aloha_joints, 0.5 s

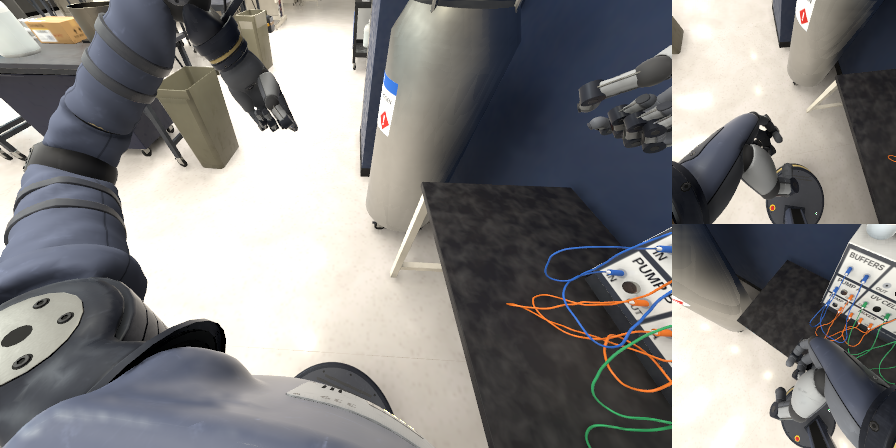R joints 133 49 -92 110 -71 93 -46, 460 -146 489, 14 65 -74, 49 -70 -52, 21, tips 16 22 107, 17 73 107, 6 43 74, -10 40 66, -21 39 59. L joints 79 61 -41 111 97 -103 93, 458 236 399, -19 -64 -74, -77 -37 52, 21, tips 17 -22 107, 17 -72 108, 6 -44 74, -10 -40 66, -21 -39 59. Torso joints 733. Base. Head 21 52. Camera 120 27 618, 58 22 -78, 36 -93 0
[1.385, 1.071, -0.723, 1.940, 1.691, -1.803, 1.616, 0.22, 0.017, -0.022, 0.107, 0.017, -0.072, 0.108, 0.006, -0.044, 0.074, -0.010, -0.040, 0.066, -0.021, -0.039, 0.059, 2.329, 0.863, -1.604, 1.912, -1.243, 1.616, -0.800, 0.22, 0.016, 0.022, 0.107, 0.017, 0.073, 0.107, 0.006, 0.043, 0.074, -0.010, 0.040, 0.066, -0.021, 0.039, 0.059, 0.733, 0.000, 0.000, 0.000, 0.365, 0.899]

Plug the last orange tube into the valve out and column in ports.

[1.385, 1.066, -0.727, 1.932, 1.687, -1.803, 1.611, 0.22, 0.017, -0.021, 0.107, 0.017, -0.072, 0.108, 0.006, -0.044, 0.075, -0.010, -0.040, 0.066, -0.020, -0.039, 0.059, 2.324, 0.860, -1.606, 1.905, -1.246, 1.614, -0.805, 0.22, 0.017, 0.021, 0.107, 0.016, 0.073, 0.107, 0.006, 0.043, 0.075, -0.010, 0.041, 0.066, -0.021, 0.039, 0.059, 0.733, -0.102, 0.000, 0.002, 0.365, 0.899]
